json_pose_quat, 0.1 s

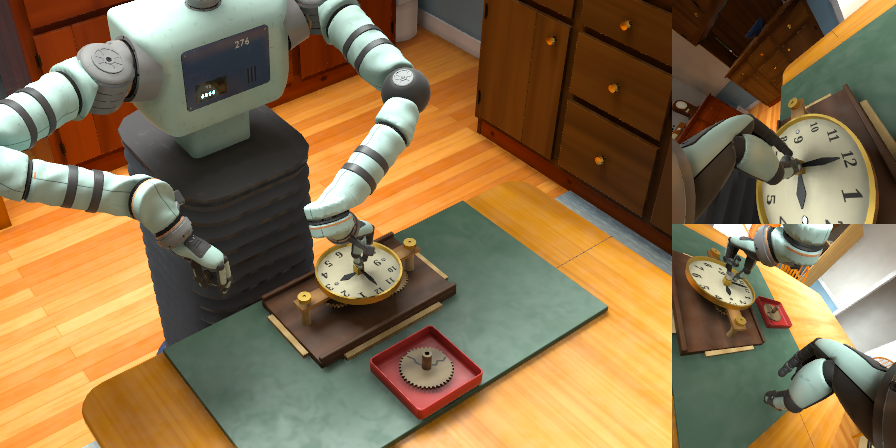R 374 -221 187, 0 1 -100, 87 50 0, 15, tips 13 20 105, 12 58 106, 5 36 62. L 420 72 123, 0 1 -100, 47 -89 -1, 2, tips 15 -28 104, 14 -48 104, 5 -38 53. Base. Camera 1453 -682 1264, -64 43 -63, 58 81 -3
{"right": {"position": [0.374, -0.221, 0.187], "rotation": [0.002, -0.500, -0.866, -0.002], "gripper": 0.015, "thumb": [0.013, 0.020, 0.105], "index": [0.012, 0.058, 0.106], "middle": [0.005, 0.036, 0.062]}, "left": {"position": [0.420, 0.072, 0.123], "rotation": [0.005, -0.971, -0.240, -0.002], "gripper": 0.002, "thumb": [0.015, -0.028, 0.104], "index": [0.014, -0.048, 0.104], "middle": [0.005, -0.038, 0.053]}, "base": [0.000, 0.000, 0.000]}

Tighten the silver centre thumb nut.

{"right": {"rotation": [0.002, -0.499, -0.866, -0.003], "middle": [0.005, 0.037, 0.062]}, "left": {"position": [0.415, 0.068, 0.124], "rotation": [0.003, -0.971, -0.240, 0.000], "gripper": 0.000, "thumb": [0.015, -0.029, 0.104], "index": [0.014, -0.047, 0.104]}}
